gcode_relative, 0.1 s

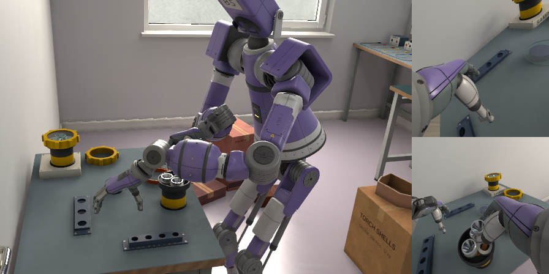R 391 64 141, 54 41 -74, 61 -79 0, 18, tips 15 23 125, 15 70 125, 7 43 69, -10 40 61. L 587 141 63, 1 -6 -100, -92 38 -3, 96, tips 15 13 121, 21 -107 123, 4 -109 124, -13 -109 120. Base. Camera 880 1245 794, -42 -82 -40, -90 43 6

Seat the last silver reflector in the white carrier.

T1 G91 G1 X-5.7 Y1.5 Z-2.7 A0.0 B0.0 C0.0 S3.8
T2 M100 (thumb) 0.0 -0.6 1.0
